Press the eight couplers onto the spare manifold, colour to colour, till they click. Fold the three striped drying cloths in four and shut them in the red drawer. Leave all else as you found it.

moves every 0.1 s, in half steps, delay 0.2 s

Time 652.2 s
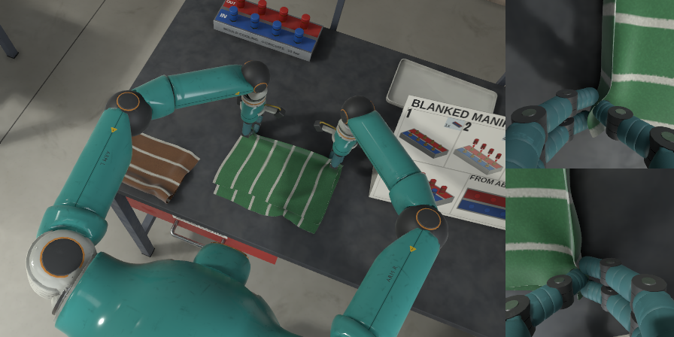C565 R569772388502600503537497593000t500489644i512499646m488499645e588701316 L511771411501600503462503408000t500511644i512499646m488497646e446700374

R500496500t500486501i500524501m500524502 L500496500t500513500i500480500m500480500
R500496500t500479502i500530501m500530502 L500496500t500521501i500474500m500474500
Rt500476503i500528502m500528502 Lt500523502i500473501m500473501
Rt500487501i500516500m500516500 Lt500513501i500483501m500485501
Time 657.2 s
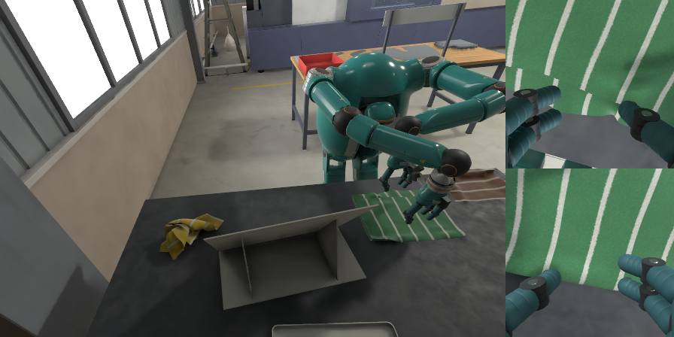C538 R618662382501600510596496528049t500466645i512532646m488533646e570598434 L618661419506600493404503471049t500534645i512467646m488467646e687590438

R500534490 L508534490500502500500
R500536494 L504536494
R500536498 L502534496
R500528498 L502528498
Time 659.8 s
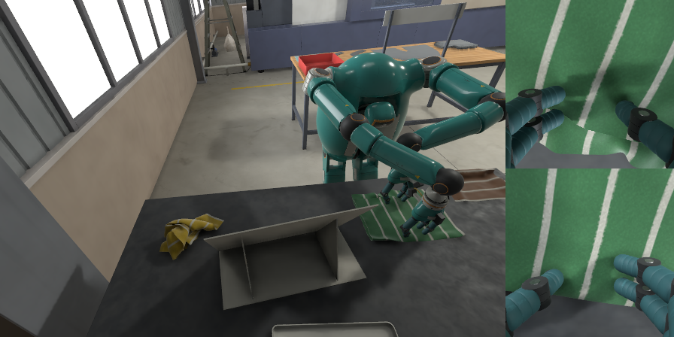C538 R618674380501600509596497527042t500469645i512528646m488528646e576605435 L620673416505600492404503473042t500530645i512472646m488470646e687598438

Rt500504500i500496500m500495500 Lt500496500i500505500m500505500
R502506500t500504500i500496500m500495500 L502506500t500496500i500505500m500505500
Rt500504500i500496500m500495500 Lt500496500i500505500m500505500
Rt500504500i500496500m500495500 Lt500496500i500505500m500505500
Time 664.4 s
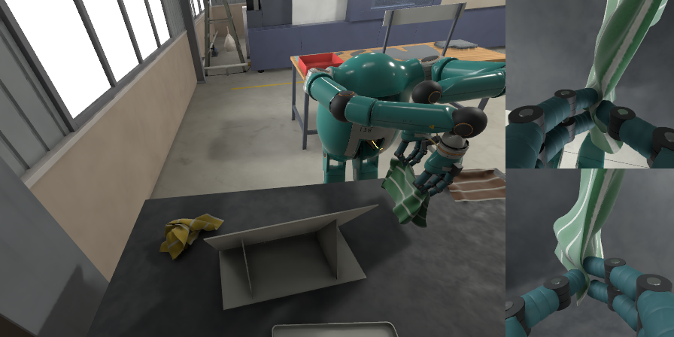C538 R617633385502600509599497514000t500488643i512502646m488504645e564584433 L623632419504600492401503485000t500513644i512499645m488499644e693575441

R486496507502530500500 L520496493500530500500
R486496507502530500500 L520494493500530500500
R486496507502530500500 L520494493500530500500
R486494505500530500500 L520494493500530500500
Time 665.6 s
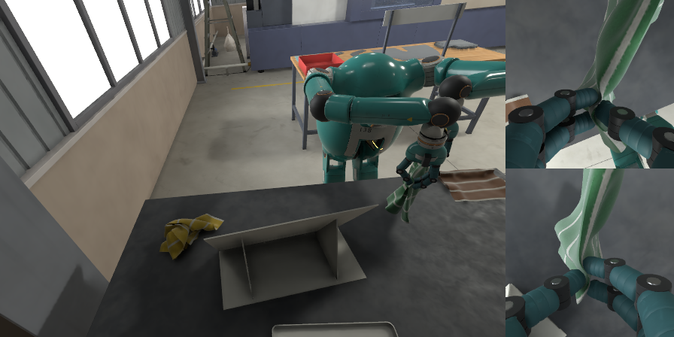C538 R609630390507600506586497450000t500488643i512502645m488504645e548583434 L635629414499600491413504550000t500512644i512499645m488499644e706577444

R493502514500528500500 L509502480500530502500e508500502
R493502514500530500500 L511502480500530500500
R493504514502530500500 L509502480500528500500
R493502514502530500500 L509504480500528500500
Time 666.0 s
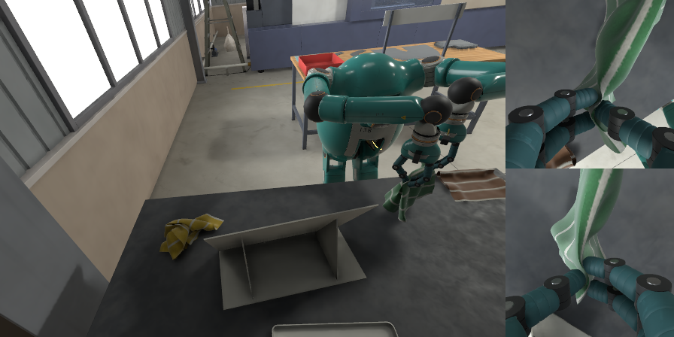C538 R608630393508600504573497432000t500488643i512502645m488503645e544583435 L637630410497600492427504568000t500512644i512499645m488499644e707578444

R495502514500530500500 L509504480500530500500
R495502514500528500500e482492507 L509502480498530502500
R493502514500528500500 L509502480498530502500
R493502514500528500500 L509502478500528500500
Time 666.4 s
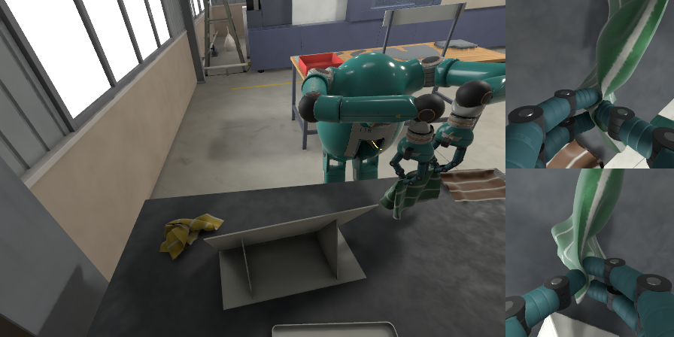C538 R606631396509600502556497417000t500488643i512502645m488503645e540583436 L639630406495600492443503582000t500512644i512499645m488499644e708580444

R493506512502530500500m500482490 L509504480500528500500
R494502510502526500500 L507502484500524500500
R498500510500518500500 L507502488500518500500
R498500506500510500500 L504500494500512500500
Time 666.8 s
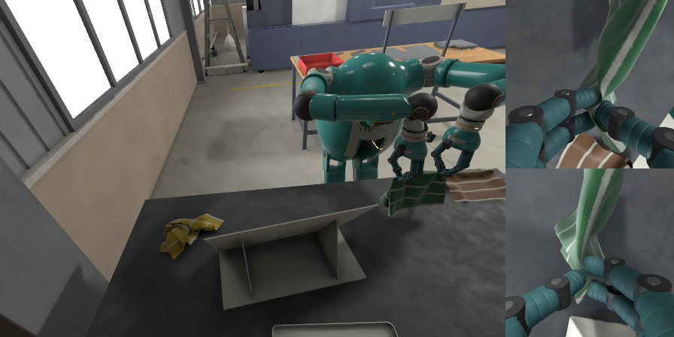C538 R605631399510600501538497407000t500488643i512502645m488503645e536583437 L641631401494600494461504592000t500512644i512499645m488499644e708581444

L502500498
L500500498
hold
hold
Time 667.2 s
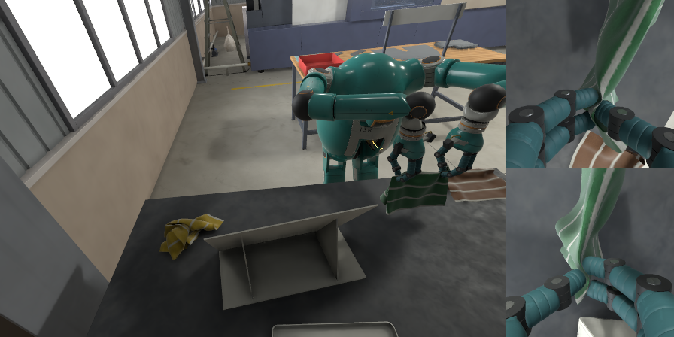C538 R605631400510600500533497406000t500488643i512502645m488503645e536583437 L641631401493600494466503594000t500512644i512499645m488499644e708581444

hold
hold
hold
hold
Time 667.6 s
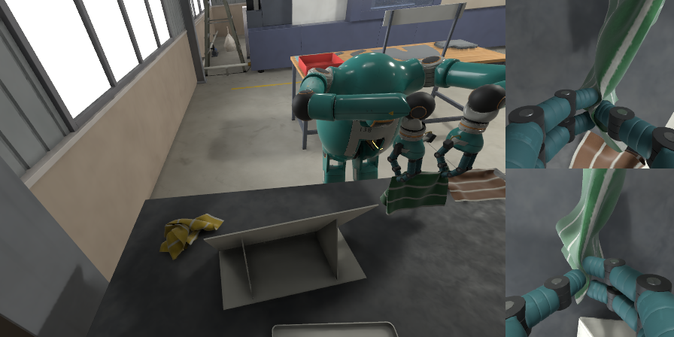C538 R605631399510600500533497406000t500488643i512502645m488503645e536583437 L641631401493600494466503594000t500512644i512499645m488499644e708581444

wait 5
B500499500
B500497500
B499495500
B499492500
B499489500
B498486500
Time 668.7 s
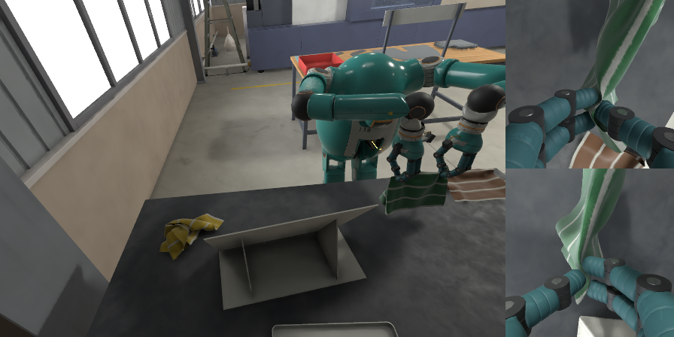C538 R603631400510600500533497406000t500488643i512502645m488503645e534583438 L640631401493600494466503594000t500512644i512499645m488499644e706581444

B497483500
B497480500
B497478500
B497475500
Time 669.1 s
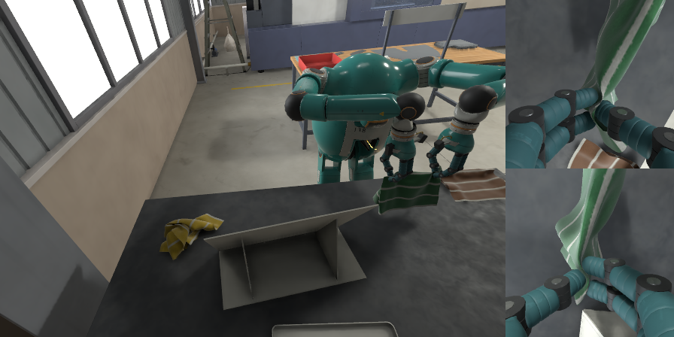C538 R597631400510600500533497406000t500488643i512502645m488503645e526583438 L633631401493600494466503594000t500512644i512499645m488499644e699581445

B497473500
B496471500
B495469500
B495467500
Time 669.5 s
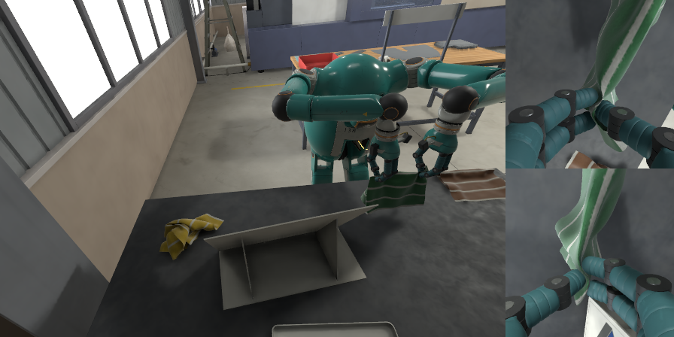C538 R586631401510600500533497406000t500488643i512502645m488503645e515583439 L622631402493600494466503594000t500512644i512499645m488499644e687581446

B495466500
B495464500
B495463500
B495462500
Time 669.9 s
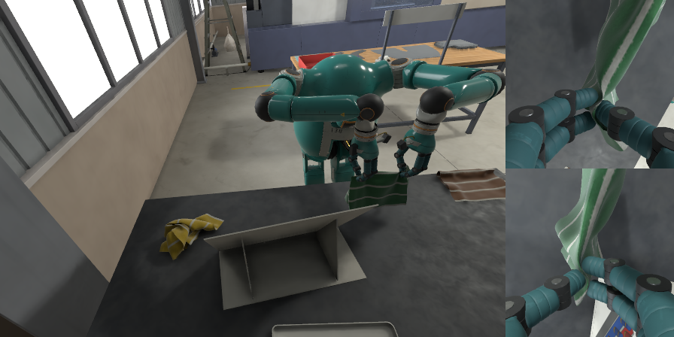C538 R571631403510600500533497406000t500488643i512502645m488503645e500583441 L608631404493600494466503594000t500512644i512499645m488499644e672581447

B495461500
B495461500
B495461500
B495461500
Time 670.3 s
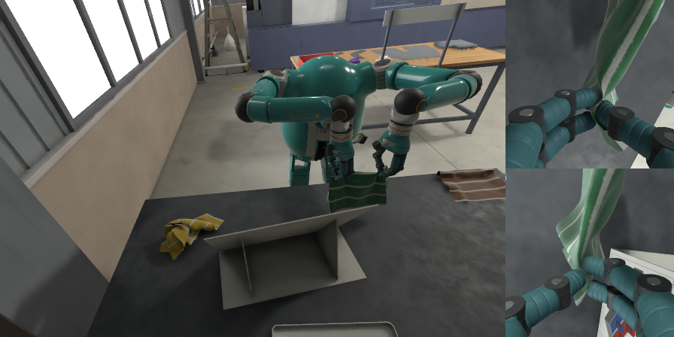C538 R554631404510600500533497406000t500488643i512502645m488503645e483583443 L591631405493600494466503594000t500512644i512499645m488499644e655581449

B495461500
B494461500
B494461500
B495462500
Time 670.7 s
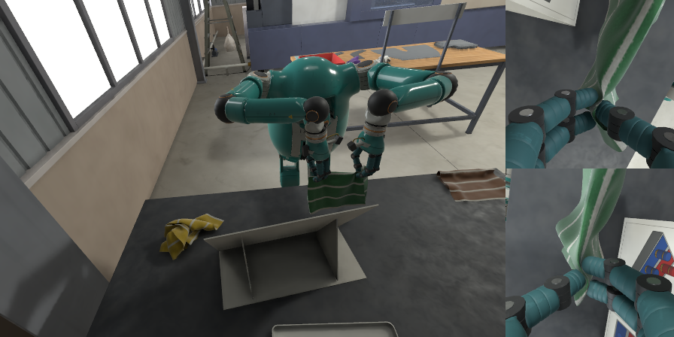C538 R537631406510600500533497406000t500488643i512502645m488503645e466583444 L574631407493600494466503594000t500512644i512499645m488499644e638581451

R500500500 B495463500
B495465500
B496467500
B496468500
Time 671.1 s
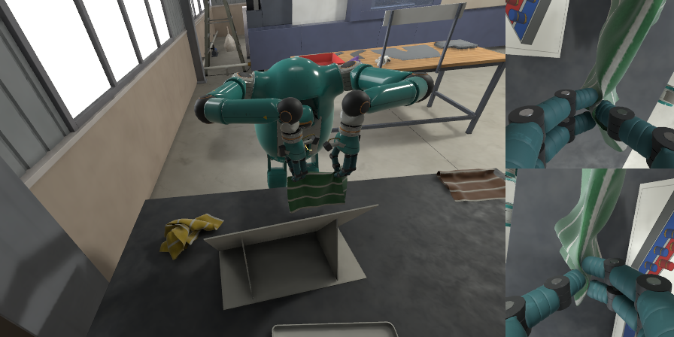C538 R521631408510600500533497406000t500488643i512502645m488503645e450583446 L557631409493600494466503594000t500512644i512499645m488499644e622581452

B496470500
B496472500
B496474500
B497476500
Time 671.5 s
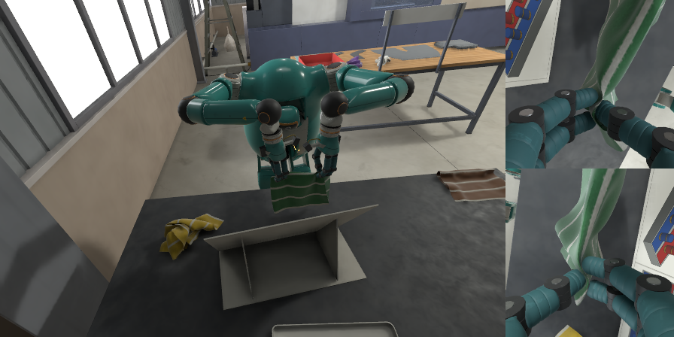C538 R507631409510600500533497406000t500488643i512502645m488503645e436583447 L543631410494600494466503594000t500512644i512499645m488499644e609581453

B497479500
B497482500
B498485500
B499488500
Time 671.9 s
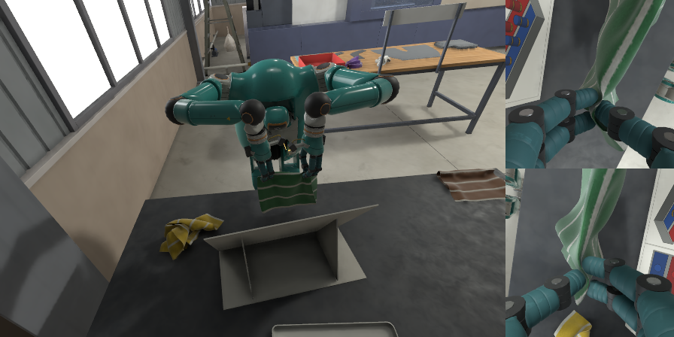C538 R497631410510600500533497406000t500488643i512502645m488503645e427583448 L533631411494600494466504594000t500512644i512499645m488499644e599581454

B499491500
B499493500
hold
hold
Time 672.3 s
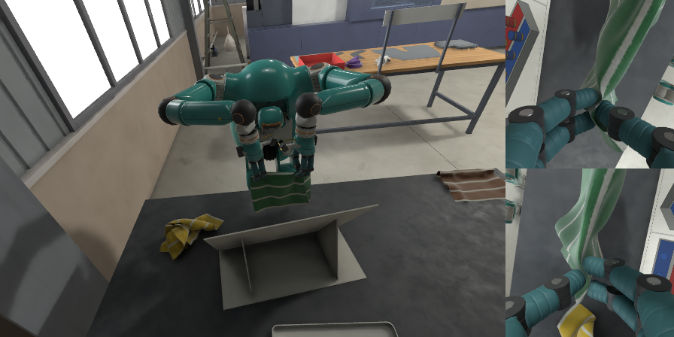C538 R492631410510600500533497406000t500488643i512502645m488503645e423583448 L528631411494600494466503594000t500512644i512499645m488499644e595581455

hold
hold
hold
hold
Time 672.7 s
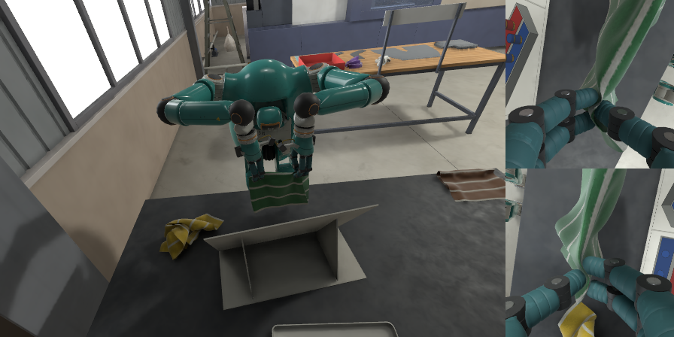C538 R492631410510600500533497406000t500488643i512502645m488503645e423583448 L528631411493600494466503594000t500512644i512499645m488499644e595581455

hold
hold
hold
hold
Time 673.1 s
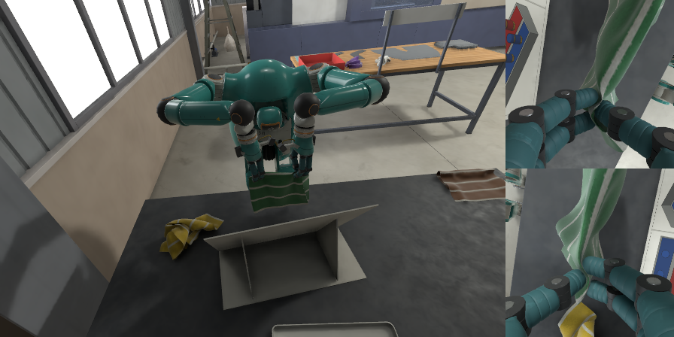C538 R492631410510600500533497406000t500488643i512502645m488503645e422583448 L528631411493600494466503594000t500512644i512499645m488499644e595581455

hold
hold
hold
hold
